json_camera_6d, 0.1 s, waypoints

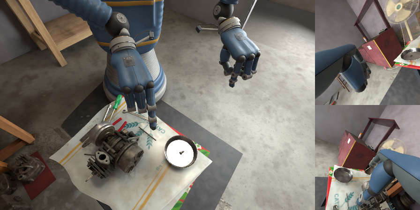R -43 16 576, 11 81 58, 29 53 -80, 109, tips 26 -17 196, 27 165 198, 11 70 120, -18 64 106. L 342 -103 685, 15 83 54, -29 -49 82, 0, tips 37 -70 129, 32 -77 198, 10 -70 119, -18 -65 106. Camera 722, 1 -57 -82
{"right": {"position": [-0.043, 0.016, 0.576], "rotation": [0.949, -0.257, 0.181, 0.295, 0.527, -0.797], "gripper": 0.109, "thumb": [0.026, -0.017, 0.196], "index": [0.027, 0.165, 0.198], "middle": [0.011, 0.070, 0.120], "ring": [-0.018, 0.064, 0.106]}, "left": {"position": [0.342, -0.103, 0.685], "rotation": [-0.946, 0.277, -0.169, -0.290, -0.487, 0.824], "gripper": 0.000, "thumb": [0.037, -0.070, 0.129], "index": [0.032, -0.077, 0.198], "middle": [0.010, -0.070, 0.119], "ring": [-0.018, -0.065, 0.106]}}

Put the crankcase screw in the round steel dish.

{"right": {"position": [-0.113, -0.028, 0.582], "rotation": [0.954, -0.240, 0.179, 0.282, 0.518, -0.807], "gripper": 0.109, "thumb": [0.026, -0.017, 0.196], "index": [0.027, 0.166, 0.198], "middle": [0.011, 0.071, 0.119], "ring": [-0.018, 0.064, 0.106]}, "left": {"position": [0.342, -0.104, 0.686], "rotation": [-0.947, 0.275, -0.164, -0.283, -0.481, 0.830], "gripper": 0.000, "thumb": [0.037, -0.071, 0.128], "index": [0.032, -0.076, 0.198], "middle": [0.010, -0.070, 0.119], "ring": [-0.018, -0.065, 0.106]}}
